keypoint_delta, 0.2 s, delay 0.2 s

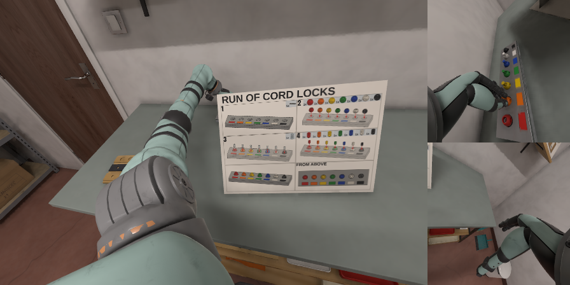R 406 238 -82, -1 100 -1, 89 1 46, 81, tips 13 -10 103, 18 89 104, 3 90 105. L 12 471 707, 0 100 0, -96 0 -29, 2, tips 13 -33 105, 20 -45 106, 5 -48 105. Base. Head 62 39. Camera 516, -9 68 73, 99 13 0

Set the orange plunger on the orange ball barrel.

R500500500500500500500500500t500500500i500500500 L502500500504500502495500500t500498499i500501500m500501500 B500500500 E500500
